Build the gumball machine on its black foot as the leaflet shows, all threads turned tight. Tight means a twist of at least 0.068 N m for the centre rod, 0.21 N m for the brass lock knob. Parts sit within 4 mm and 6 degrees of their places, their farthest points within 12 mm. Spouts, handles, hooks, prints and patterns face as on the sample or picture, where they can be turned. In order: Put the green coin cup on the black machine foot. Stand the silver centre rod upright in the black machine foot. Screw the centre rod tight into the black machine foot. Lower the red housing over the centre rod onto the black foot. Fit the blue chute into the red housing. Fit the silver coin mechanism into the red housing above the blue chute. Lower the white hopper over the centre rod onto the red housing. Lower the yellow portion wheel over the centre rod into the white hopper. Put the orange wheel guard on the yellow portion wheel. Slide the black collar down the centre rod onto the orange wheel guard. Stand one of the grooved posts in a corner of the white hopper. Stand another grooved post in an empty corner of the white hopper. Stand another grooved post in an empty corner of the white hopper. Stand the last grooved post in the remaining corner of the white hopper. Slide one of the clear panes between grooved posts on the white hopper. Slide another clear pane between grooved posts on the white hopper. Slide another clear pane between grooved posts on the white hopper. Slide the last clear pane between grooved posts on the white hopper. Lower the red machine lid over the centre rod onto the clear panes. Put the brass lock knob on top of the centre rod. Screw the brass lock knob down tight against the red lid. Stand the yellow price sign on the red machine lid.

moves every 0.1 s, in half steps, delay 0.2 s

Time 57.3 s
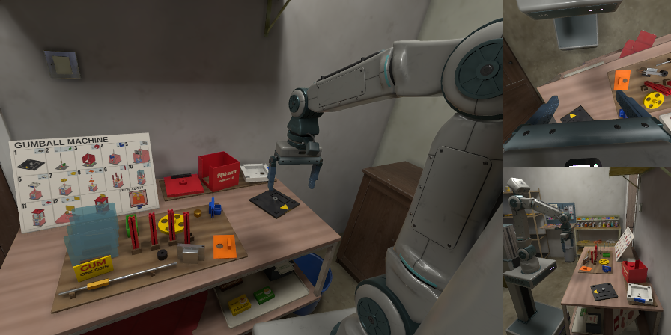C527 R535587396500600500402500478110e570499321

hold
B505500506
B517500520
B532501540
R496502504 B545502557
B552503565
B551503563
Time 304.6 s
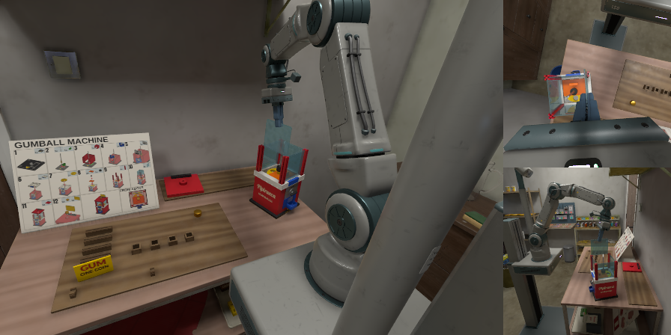C527 R529563460519596480429500430001e539485389

hold
hold
hold
hold
hold
R500502500
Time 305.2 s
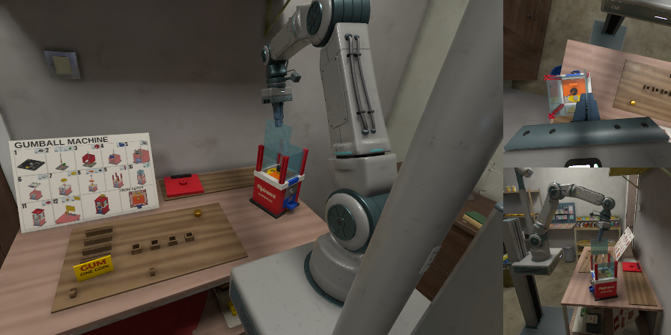C527 R529563460519596480429500430001e539485388

R500506500
R500508500
R500512500
hold
R499500501
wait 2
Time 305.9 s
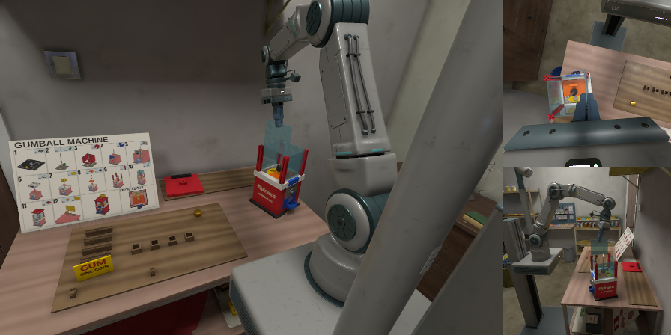C527 R529563459520596480429500430001e539485389

R501500499
hold
hold
R500502500
R500504500
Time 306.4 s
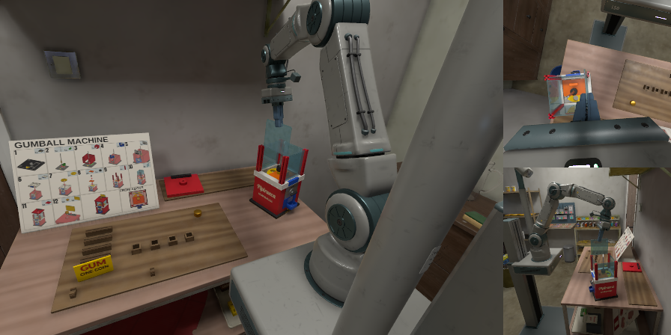C527 R529563460520596480429500430001e539485389

hold
hold
R500506500
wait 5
R499506499
R497506500
R497506503
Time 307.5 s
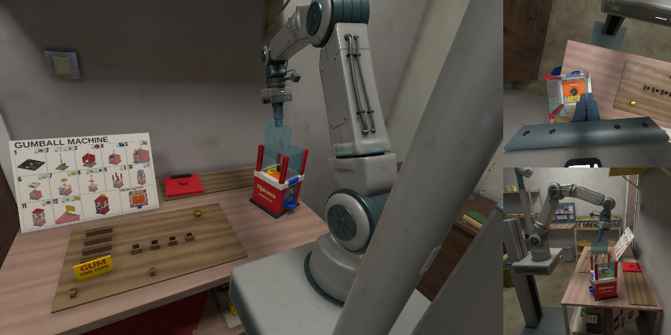C527 R529563460520596480429500430001e539485389

R500506506
hold
R504504501
hold
R504506499
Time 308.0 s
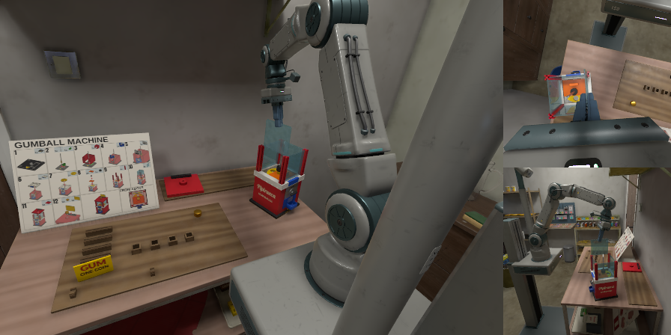C527 R529563460520596480429500430001e539485389

hold
R500506497
hold
R499504499
R497506497
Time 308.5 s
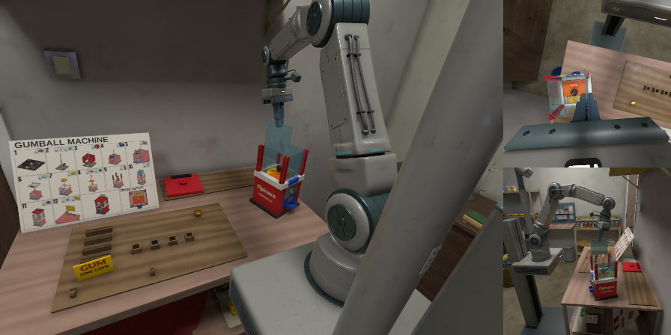C527 R530563459520596480429500430001e539485389

hold
R497506500
R496506501
R494506503
hold
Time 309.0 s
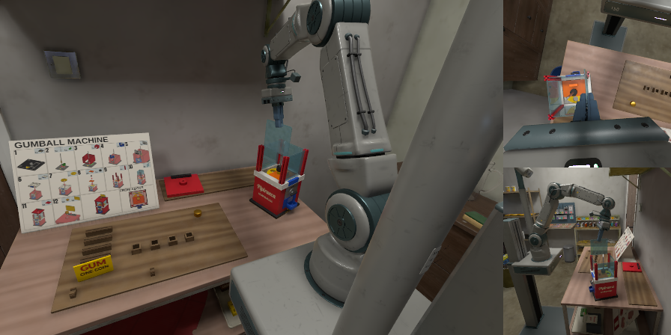C527 R529563459520596480429500430001e539485388

hold
R500504503
R499506504
hold
R500506503
R501504504
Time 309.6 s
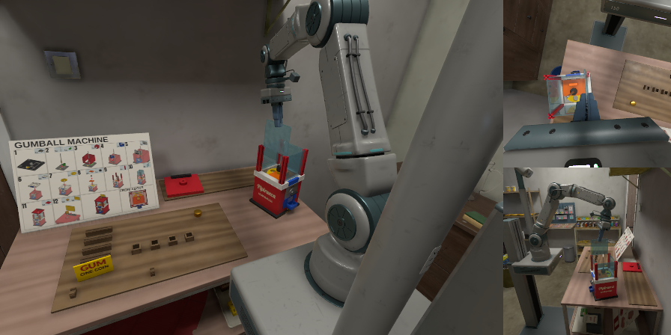C527 R529563460520596480429500430001e539485389

hold
R503506503
hold
R504506501
hold
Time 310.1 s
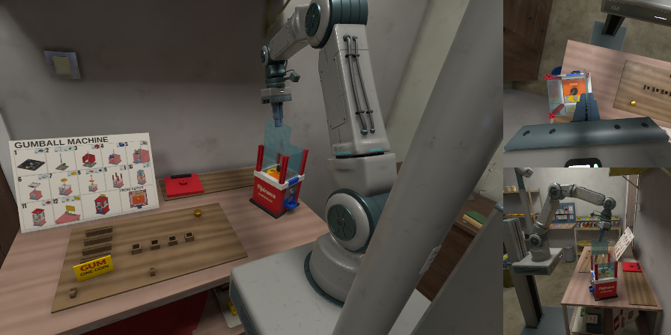C527 R529563460520596480429500430001e539485389

R503504500
hold
R503506500
R503506497
hold
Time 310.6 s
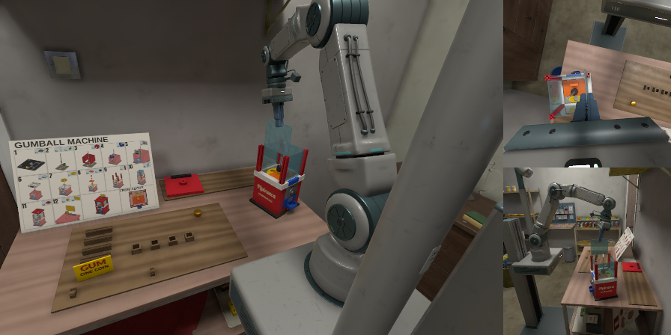C527 R530563460520596480429500430001e539485389

hold
R499504499
hold
R499506496
hold
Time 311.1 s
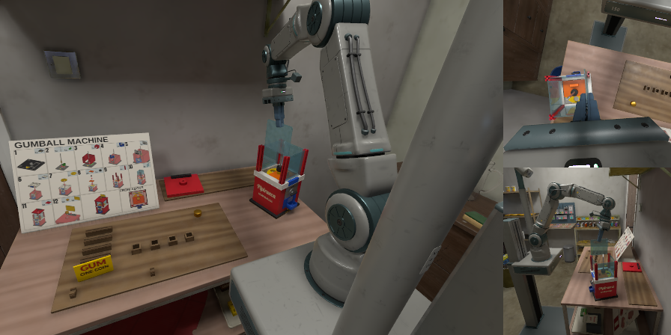C527 R530563459520596480429500430001e539485389

R497506497
R496506499
R494506500
hold
hold
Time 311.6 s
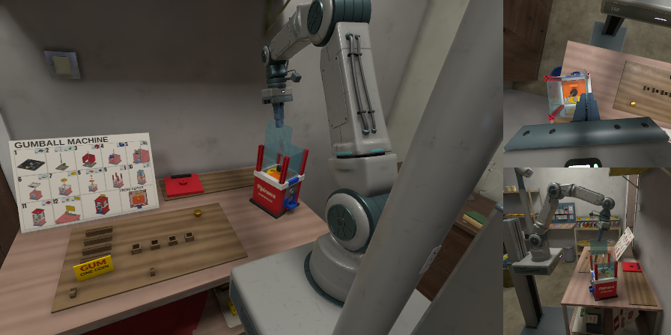C527 R530563459520596480429500430001e539484388

R497504500
R496504501
R496506501
R497506503
R497506503
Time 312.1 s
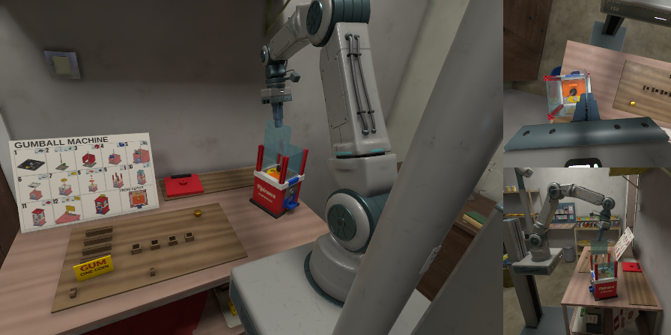C527 R529563459520596480429500430001e539485388

hold
R497506503
R500506503
R500504503
R499506504
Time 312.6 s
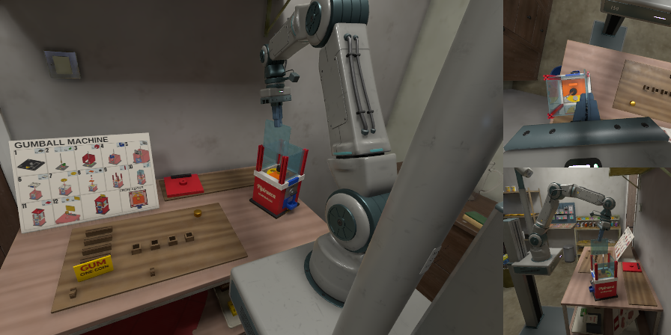C527 R529563460520596480429500430001e539485389

R500506506
hold
R501504501
R500504503
hold
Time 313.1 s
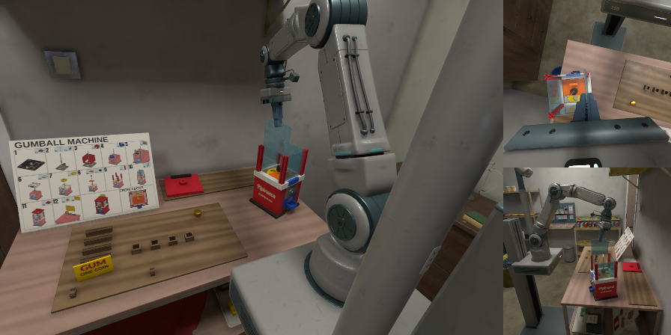C527 R529563460520596480429500430001e538485390

R497506503
R499506501
hold
R500504503503500503500
R501504501
R504506501
hold
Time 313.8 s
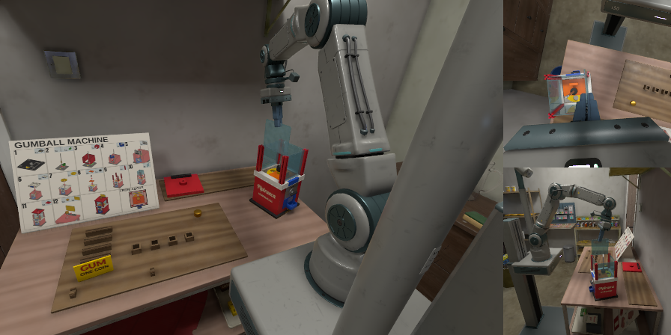C527 R529563460520596480429500430001e539485390

R503506500
R503504500
hold
R501506501
R503506500
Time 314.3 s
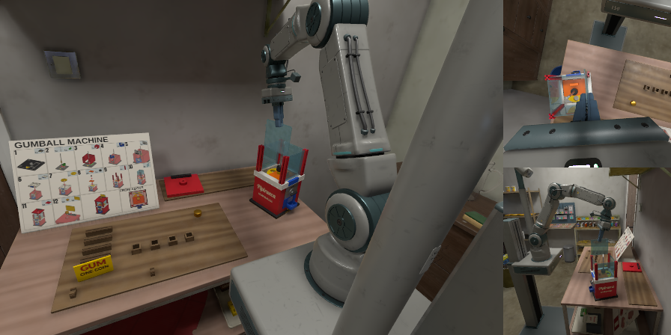C527 R530563460520596480429500430001e539485389

hold
R501506499
R500506497
R500506497
R500504497
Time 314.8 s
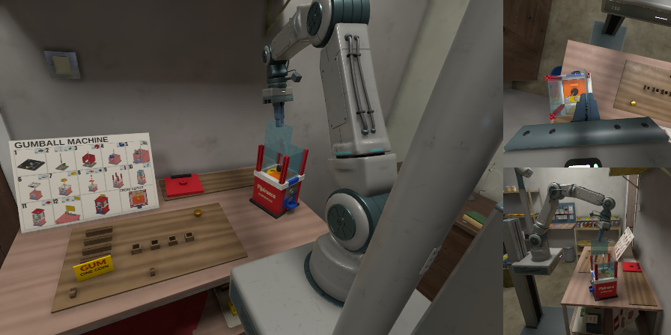C527 R530563460519596480429500430001e539485389

R499506499
R497506497
R497506497
R497506497
R496506499
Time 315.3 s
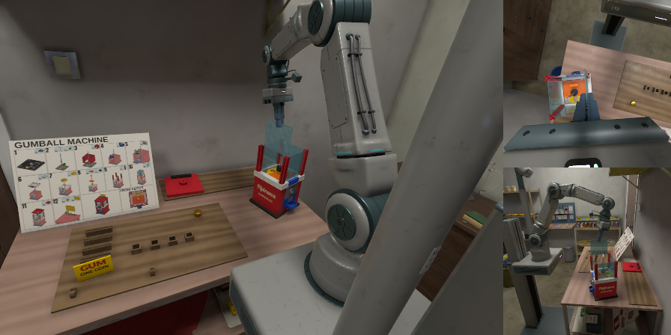C527 R530563459520596480429500430001e539484388

R496504501
hold
R496506501
R497506503
hold
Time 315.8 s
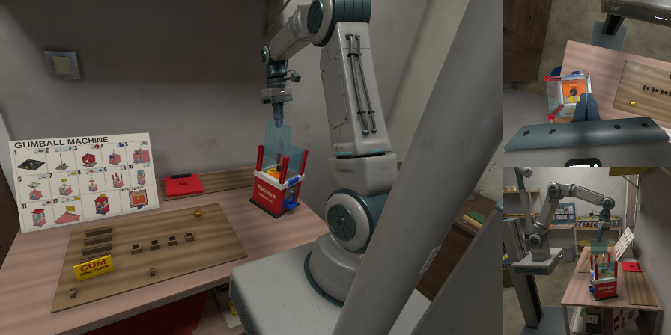C527 R529563459520596480429500430001e539484388

R499504504
R499506504
R500506503
R503506500
R503506500501502501500
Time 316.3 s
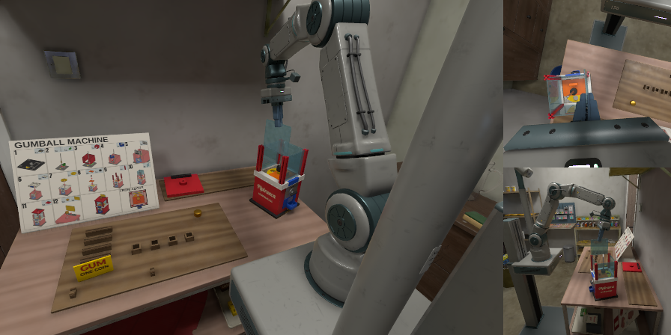C527 R529563460520596480429500430001e539485389

R501504499501504501500
R499506501
R499506501501496501500
R501506501501492501500
hold
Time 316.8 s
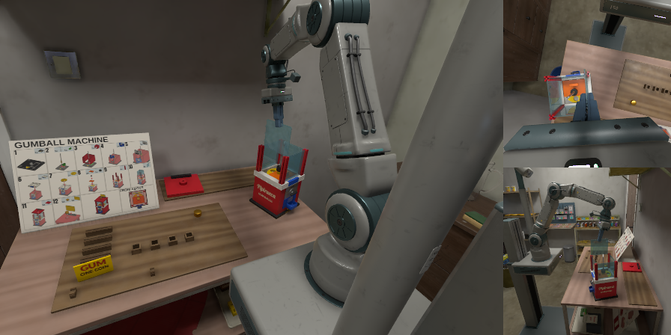C527 R529563460520596480428500431001e539485389

R500506500501502501500
R499506499501508501500
hold
R499506501501500501500
R499506501501494501500
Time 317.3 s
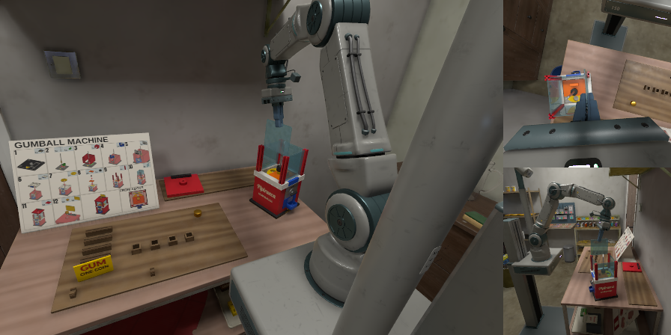C527 R530563459520596480428500431001e539485389

R499504501500494503500
R500506500500498503500
R500506500501506501500
R497506500
R496506501501502501500
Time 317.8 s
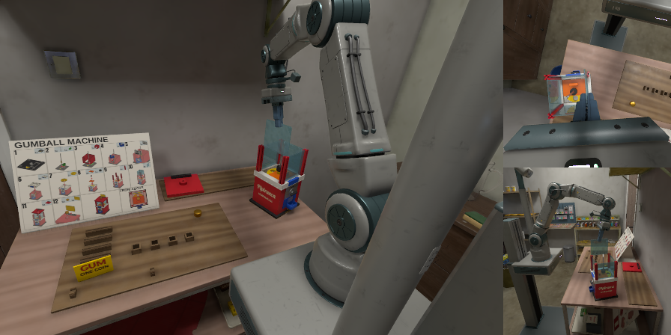C527 R530563460520596480429500429001e539485389

R500506503501496501500
R501506501501492501500
R501506501501496501500
R499504501501504501500
R501506501501508501500
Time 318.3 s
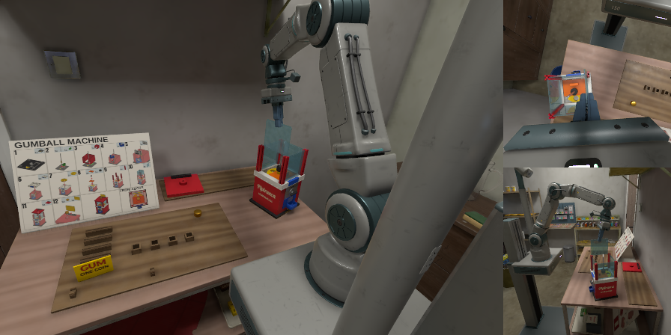C527 R529563460520596481430500428001e539485389

hold
R503506500501496501500
R500506500501492501500
R500506497
R499506499501502501500
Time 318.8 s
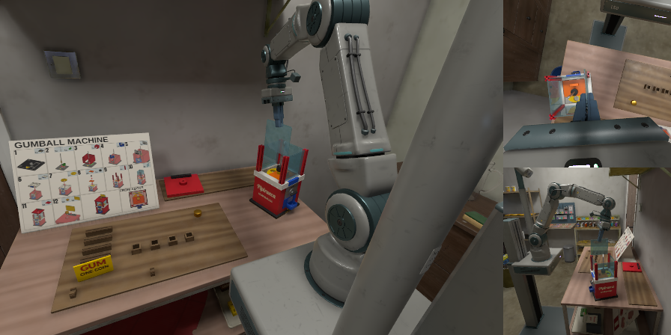C527 R530563460520596480429500429001e539485389

R500506500501508501500
R497506500
R497506500500498503500
R496506501500492503500
R497504500
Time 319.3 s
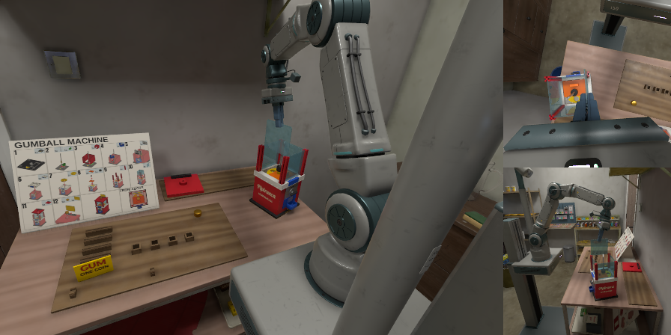C527 R530563459520596480428500431001e539485389

R497506500501502501500
R499506501501508501500
R497506503
R499506504501500501500
R500506503501494501500
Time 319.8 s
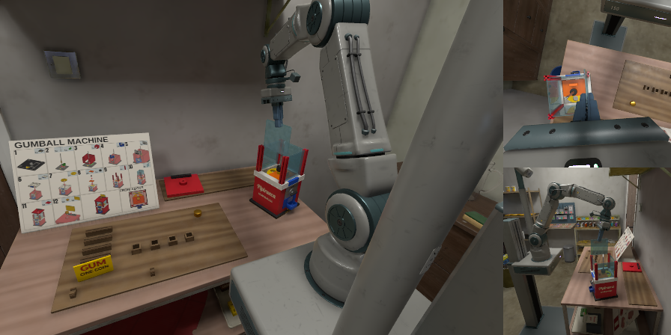C527 R529563460520596480428500431001e539485389

R501504501503494503500
hold
R501506501501504501500
R501506501501508501500
R501506501501504501500
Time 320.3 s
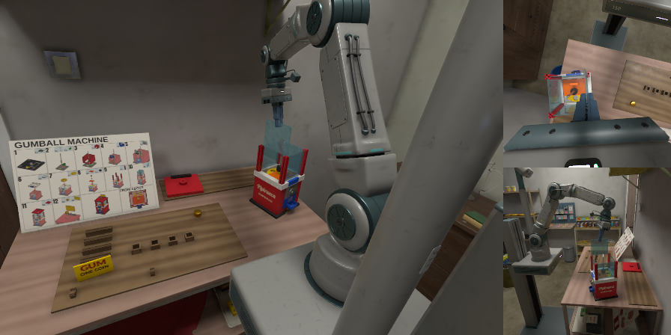C527 R529563460520596481430500429001e539485389

R501506501501496501500
R501506499501492501500
hold
R500506497501502501500
R499506499501508501500
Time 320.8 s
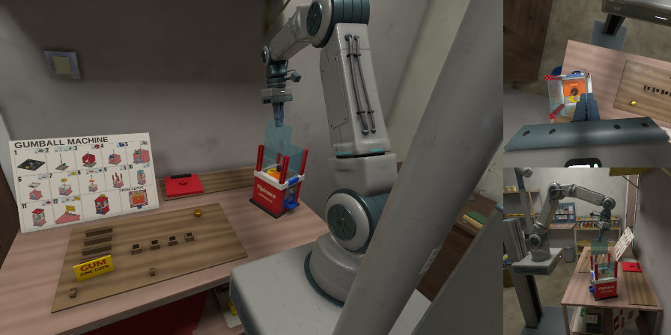C527 R530563460520596480430500429001e539485389

R499506499
R499506499501498501500
R496506499501492501500
hold
R496504499501500501500
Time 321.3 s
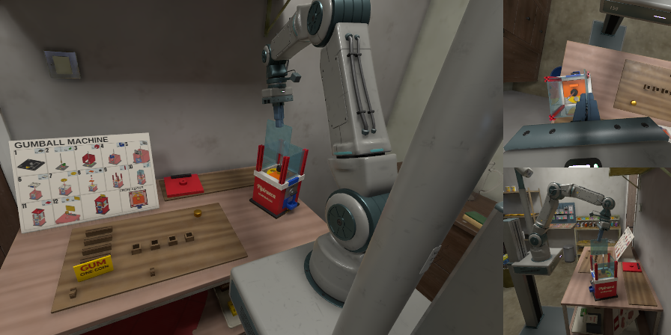C527 R530563459520596480429500430001e539484388

R497506500501506501500
R499506501501506501500
R497506503500500503500
R496506501500494503500
R497504503
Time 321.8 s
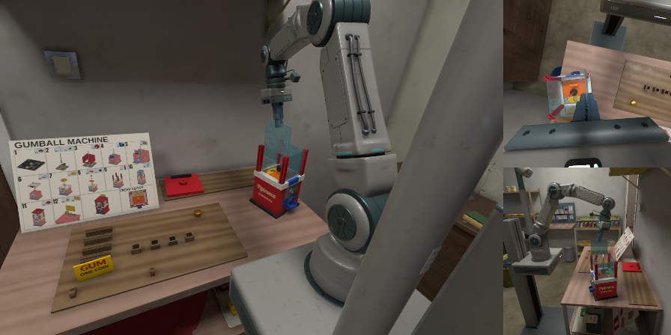C527 R529563459520596480428501431001e539485389

R499506501501500501500
R499506501501506501500
R499506501501506501500
R497506503501502501500
R499506504501496501500
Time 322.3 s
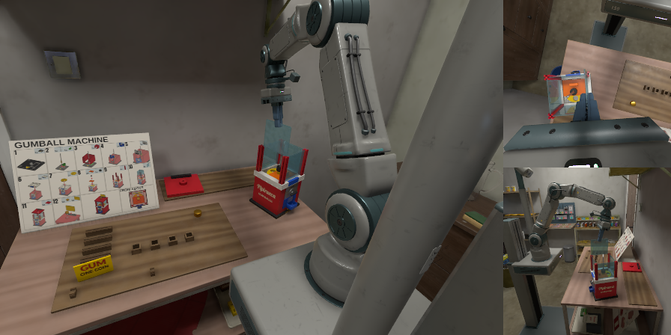C527 R529563460520596480428500430001e539485389

R500504503501492504500
R501506501501496504500
R503506503501504501500
R500506503501508501500
R500506503
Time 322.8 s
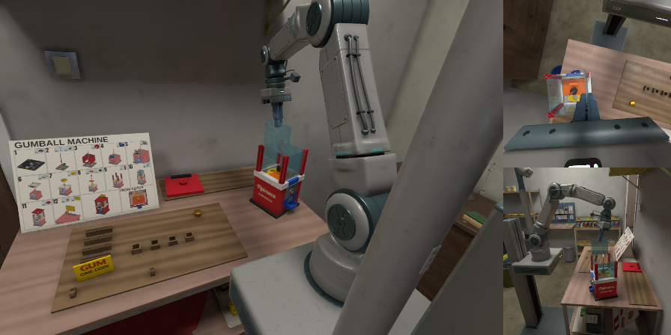C527 R529563460520596480430500429001e539485389

R501504501503498503500
hold
hold
hold
hold
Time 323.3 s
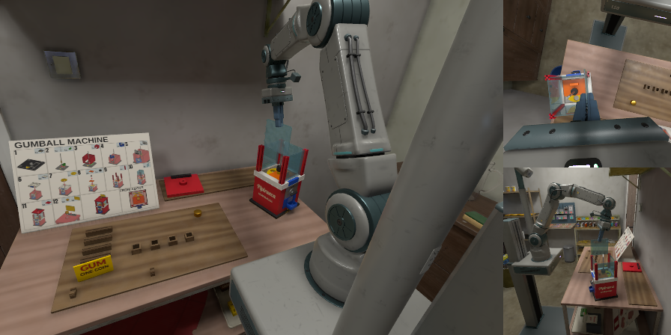C527 R530563460519596480428500430001e539485389

hold
R500500500
R499500501
R496498501
R491496503
R491494503
R493496504
hold
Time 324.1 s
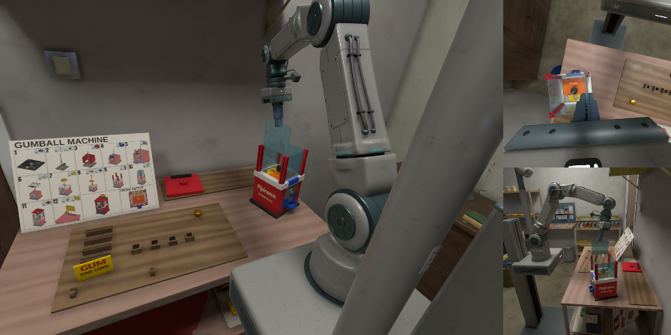C527 R529563461519596481429500430001e539485389

hold
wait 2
R501500499
R503500497
R503504497
R501508499
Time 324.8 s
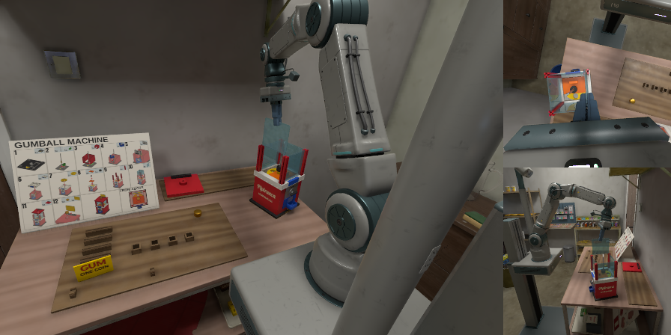C527 R528562461519596481429500430001e539485389

R500510500
R500510500
R500506500
hold
hold
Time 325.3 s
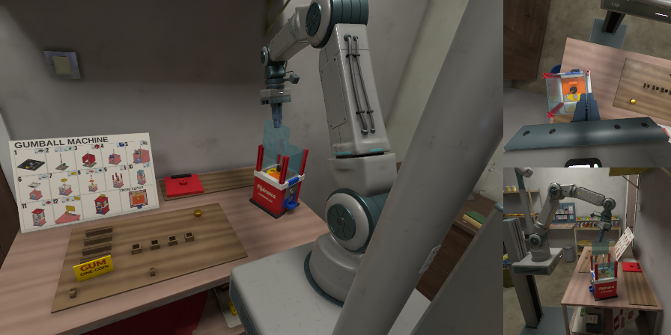C527 R528564460519596481429500430001e539485389

R500510500
R500520500
R500534500499500499500
R500546500
R500558500
R501564499
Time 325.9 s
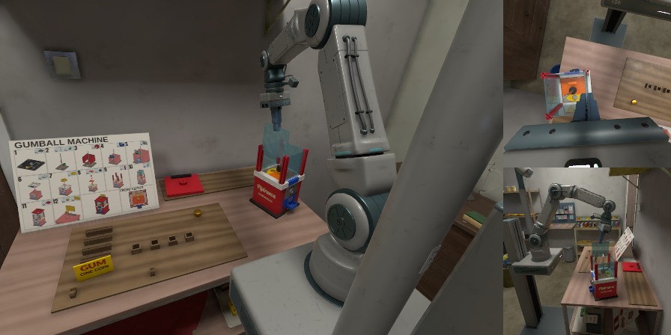C527 R528569461519596480429500430001e538486391

R501564499
R500562500
R500556500
R500546500
R501530499
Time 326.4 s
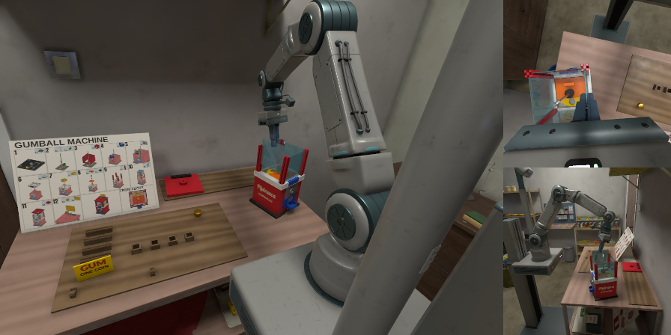C527 R528585460519596480429500430001e536490396

R501518499
hold
hold
hold
R500500500500500500500
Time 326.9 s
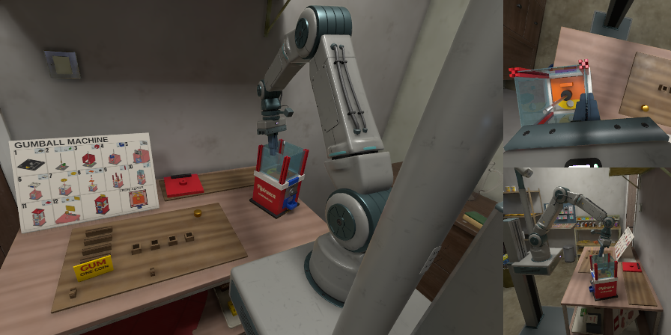C527 R528591460519596481429500430001e536491397

hold
hold
hold
R500500500500500500523
hold
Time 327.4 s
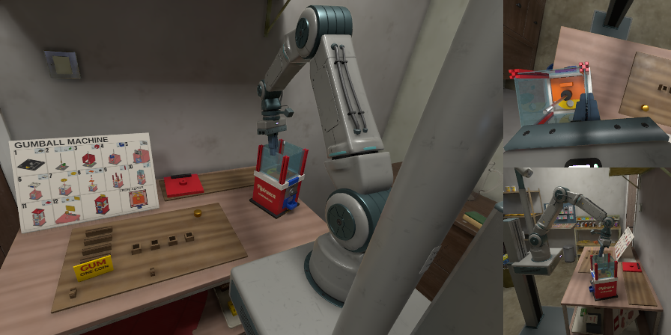C527 R528591460519596481429500430001e536491397

hold
hold
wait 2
R500484500499500499500
R500468500
R491452503501502501500
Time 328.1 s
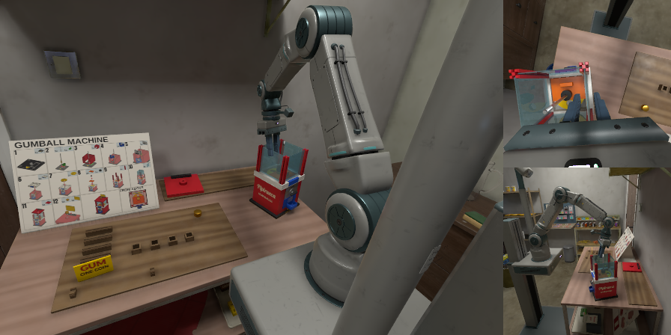C527 R528591460519596481429500430024e536491397

R480446505503504503500
R449452516507508504500
R418468524513514504500
R393494531515520507500
R383516535517522509500
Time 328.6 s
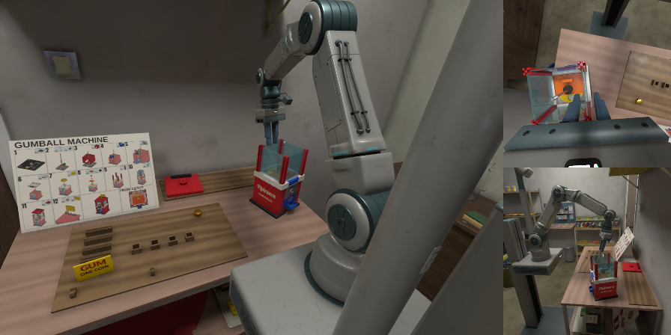C527 R521579463516597484426501433024e534489394

R382538536517522509500
R383552535518520507531
R389564532517520509500
R393572531517520509500
R398578532515520507500
